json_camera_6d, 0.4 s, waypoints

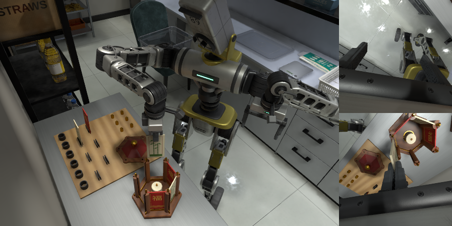R -50 89 904, -2 72 69, 7 69 -72, 2. L 330 61 902, -3 72 69, -88 -35 33, 110. Base. Camera 1010, 3 -72 -69
{"right": {"position": [-0.050, 0.089, 0.904], "rotation": [0.998, -0.029, 0.063, 0.066, 0.689, -0.722], "gripper": 0.002}, "left": {"position": [0.330, 0.061, 0.902], "rotation": [-0.479, 0.595, -0.645, -0.877, -0.348, 0.331], "gripper": 0.110}, "base": [0.000, 0.000, 0.000]}

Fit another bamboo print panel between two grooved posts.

{"right": {"position": [-0.050, 0.113, 0.927], "rotation": [0.998, -0.028, 0.062, 0.065, 0.689, -0.722], "gripper": 0.000}, "left": {"position": [0.331, 0.061, 0.902], "rotation": [-0.479, 0.595, -0.645, -0.877, -0.348, 0.330], "gripper": 0.110}, "base": [0.000, 0.000, 0.000]}
